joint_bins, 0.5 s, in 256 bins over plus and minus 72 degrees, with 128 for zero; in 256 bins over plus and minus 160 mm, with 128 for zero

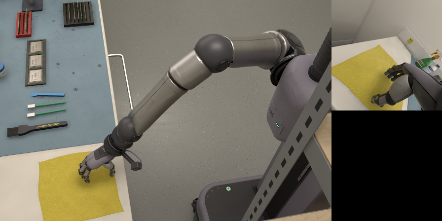R joints 120 -18 2 80 6 -1 11, 617 -3 817, 2 6 -100, 100 7 2, 57, tips 13 5 105, 18 74 106, 3 75 105, -10 75 102. Torso joints 716. Camera 575 521 1783, -16 -60 -79, -98 20 5

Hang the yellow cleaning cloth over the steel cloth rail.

122 127 125 123 129 128 129 182 128 128 128 128 128 128 128 128 128 128 128 128 128
